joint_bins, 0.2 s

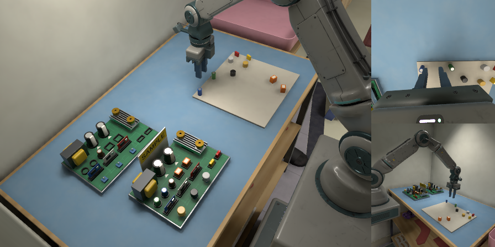R joints 23 43 4 87 -4 50 -20, 603 -203 80, 0 0 -100, 4 -100 0, 27. Torso joints 458. Base. Camera 164 503 774, 39 -52 -76, -84 -54 -6

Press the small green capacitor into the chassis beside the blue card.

140 133 127 123 129 128 118 63 128 128 128 128
